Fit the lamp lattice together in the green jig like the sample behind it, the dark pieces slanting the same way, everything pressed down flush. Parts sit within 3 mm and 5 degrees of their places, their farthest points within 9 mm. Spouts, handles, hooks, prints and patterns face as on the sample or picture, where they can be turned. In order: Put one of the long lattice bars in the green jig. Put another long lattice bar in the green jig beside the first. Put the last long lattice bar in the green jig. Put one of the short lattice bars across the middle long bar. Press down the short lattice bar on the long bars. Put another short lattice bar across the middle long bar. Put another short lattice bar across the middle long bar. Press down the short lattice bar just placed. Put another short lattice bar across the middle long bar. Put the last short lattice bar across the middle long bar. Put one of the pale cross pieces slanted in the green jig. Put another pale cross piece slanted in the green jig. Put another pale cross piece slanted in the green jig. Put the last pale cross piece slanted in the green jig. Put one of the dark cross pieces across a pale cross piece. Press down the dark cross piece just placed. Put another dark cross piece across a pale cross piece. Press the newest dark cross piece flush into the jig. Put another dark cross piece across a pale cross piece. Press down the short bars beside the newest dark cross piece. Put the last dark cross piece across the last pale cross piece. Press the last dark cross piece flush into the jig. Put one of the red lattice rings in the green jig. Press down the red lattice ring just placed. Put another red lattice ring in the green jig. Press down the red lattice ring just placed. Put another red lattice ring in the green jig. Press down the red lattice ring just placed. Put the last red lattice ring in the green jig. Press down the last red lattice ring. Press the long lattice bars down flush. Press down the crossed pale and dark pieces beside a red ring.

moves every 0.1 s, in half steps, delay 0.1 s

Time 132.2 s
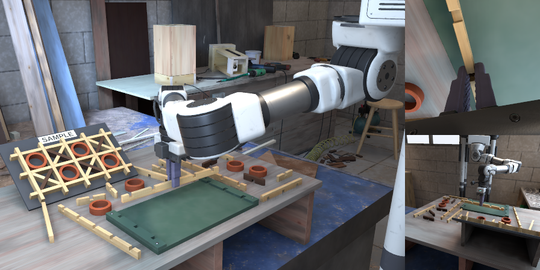C518 R475624501499600500565500424008e498557413

R493514491500494502500
hold
R500500502500500500500
hold
R500500500
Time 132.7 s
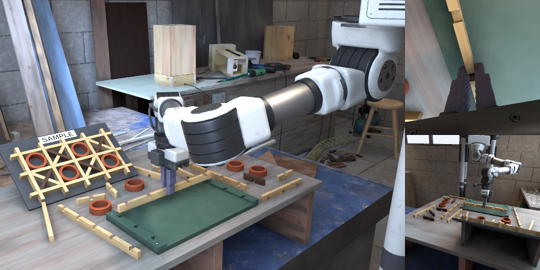C518 R474626499499600500568501427008e499557412

R500508498
R500514498
R500514498
R500512500
R500512500
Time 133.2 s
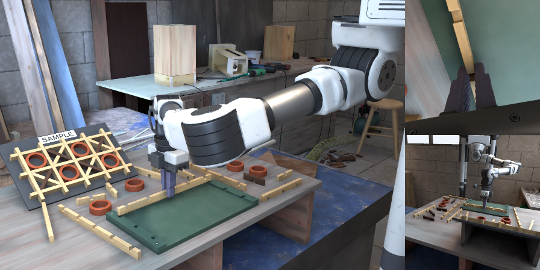C518 R474628499499600500568501426008e499558412

R500514500
R500514500
hold
hold
hold
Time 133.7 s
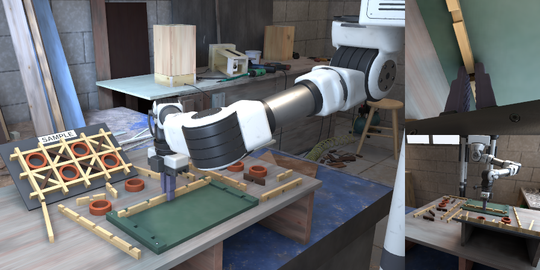C518 R474630498499600500568500426008e499559412

R500502500500500500511
hold
hold
hold
hold
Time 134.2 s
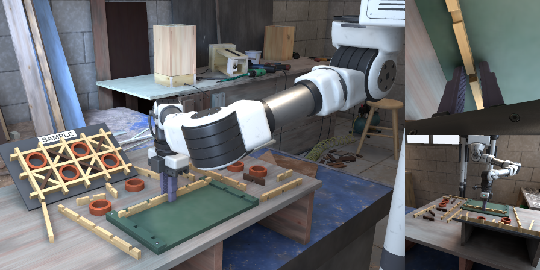C518 R474630498499600499568500426019e499559413

hold
R500476500
R502456502500498500500
R508454515500486500500
R518470531500472500503
R522484540500462498500e485510532
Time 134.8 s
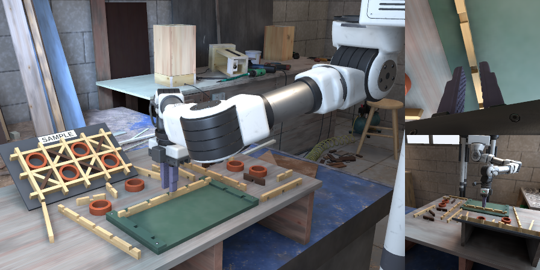C518 R475623500499600500572501431019e498556413

R524490542500460498500e487518532
R524494542500458500500
R524498542500458500500
R524500542500458500500
R524500542500460500500
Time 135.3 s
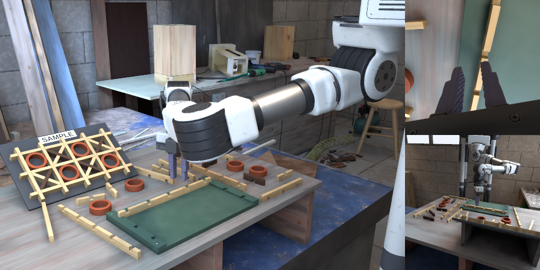C518 R481621511500600499592500461022e495559421

R524498544500460500500
R524500542500458500500
R524500542500458500500e493520537
R524500542502458500500e496526538
R524500544502460500500
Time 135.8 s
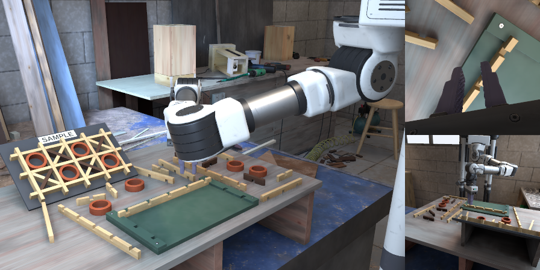C518 R487621522500600499600500496022e492563431

R522500542500460500500
R524502542500458500500
R524502542500458500500
R524502542500460500500
R524504542500460500500
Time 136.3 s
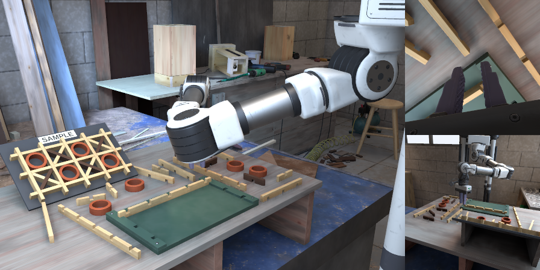C518 R493621532500600500595500532022e491567441

R524506542502458500500
R524508542502458500500
R522510540500462500500e506524541
R517514533500468502500
R513520522500478502500
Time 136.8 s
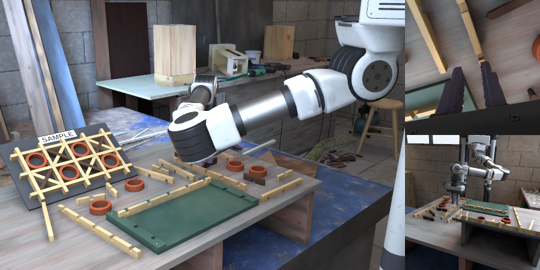C518 R499623543500600500578500563022e491572452

R508522513500488500500
hold
R500506502
R500500500502500500500
hold
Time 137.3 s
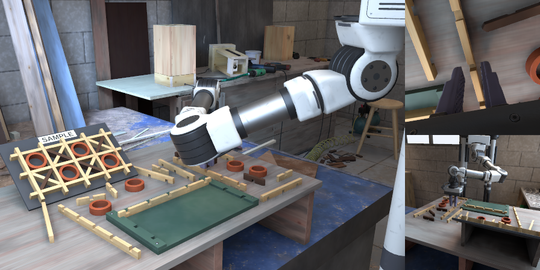C518 R500627545500600500573500569022e492575456

hold
R498516500498500500500
R498530500
R500534500
R500524500
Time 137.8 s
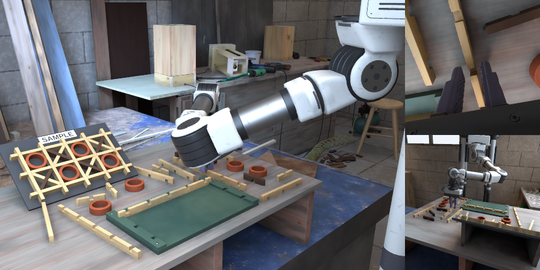C518 R500630545500600500572500569022e493576455

R500514500
hold
R500500500
R500498500500500500478
hold
hold
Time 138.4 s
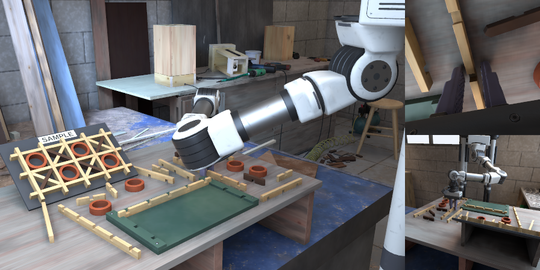C518 R500633545500600500572501569022e493577455

hold
hold
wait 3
R500478500
R499456496500498500500
R495450481500486500500
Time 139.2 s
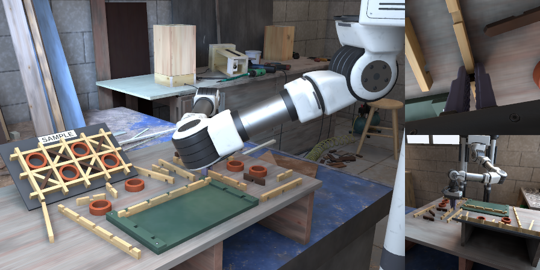C518 R500632545500600500572501569008e493576455

R491464462500472500500
R487480450500462500500
R485490447500460500500e500486447
R485494447498460500500e500484447
R485496447498460500500e506494448
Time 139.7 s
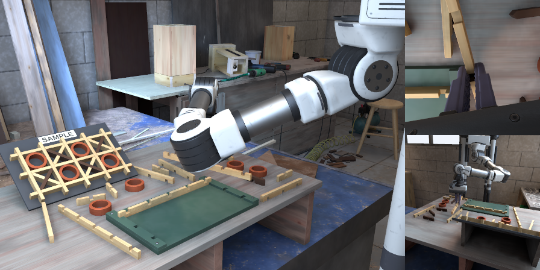C518 R498623536499600500554500584008e493574446

R488498446500460498500e514508447
R487500448500460498500e518512446
R487500448500460500500e516502448
R487500448498460500500e508480447
R486500445498460500500e508478447
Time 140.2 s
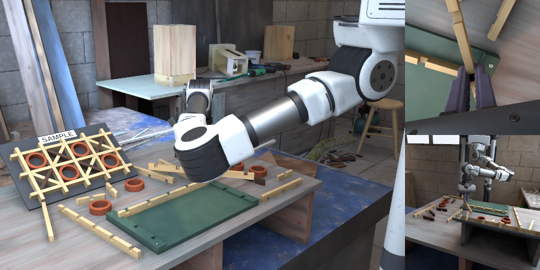C518 R494623523500600500521500598008e496574433

R485498447500460500500
R485500447500460500500
R485500447500460500500
R486500445498460500500
R487500448498460500500
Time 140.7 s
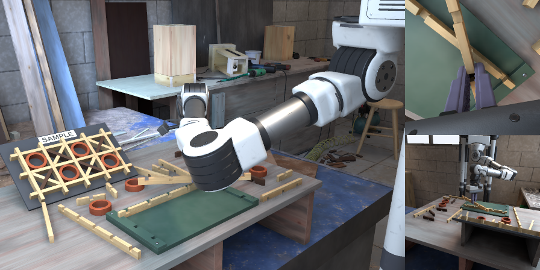C518 R491623509500600500486500599008e500573420

R487502448500460500500
R485502447500460500500e529496452
R485504447500460500500e523478451
R485504449500460500500e525484455
R489508452500464500500e528498464
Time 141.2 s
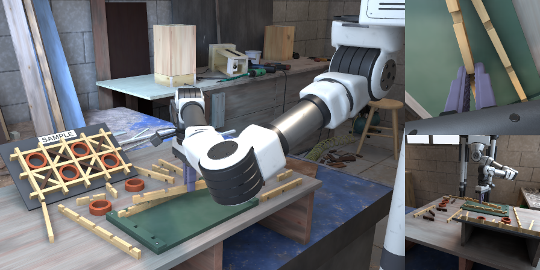C518 R487623496500600500452500588008e507572408

R490510460500468500500
R492516473500478500500
R494518483500488500500
R499512492
R500504498
